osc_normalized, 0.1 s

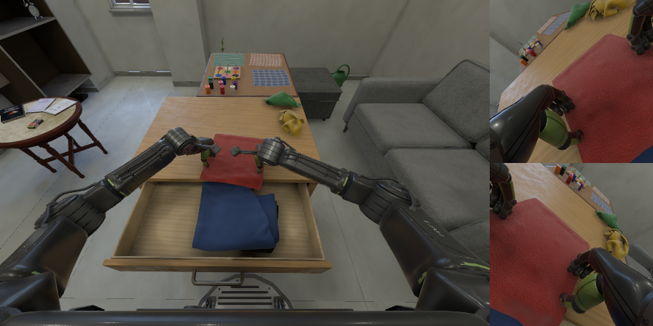R 551 -55 781, 3 4 -100, 100 -5 3, 42, tips 15 18 124, 21 75 126, 4 75 125, -12 76 122, -28 77 109. L 581 143 779, 1 -3 -100, -97 25 -1, 42, tips 15 -18 124, 21 -76 125, 4 -75 125, -13 -76 122, -27 -78 109. Base. Head 0 50. Camera 100 1 1334, 64 0 -77, 0 -100 0

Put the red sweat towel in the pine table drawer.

[-0.001, -0.003, -0.008, 0.000, 0.000, 0.000, 0.11, 0.000, 0.000, 0.000, 0.000, 0.000, 0.000, 0.000, 0.000, 0.000, 0.000, 0.000, 0.000, 0.000, 0.000, 0.000, 0.000, 0.001, -0.008, 0.000, 0.000, 0.000, 0.12, 0.000, 0.000, 0.000, 0.000, 0.000, 0.000, 0.000, 0.000, 0.000, 0.000, 0.000, 0.000, 0.000, 0.000, 0.000, 0.000, 0.000, 0.000, 0.000, 0.000]
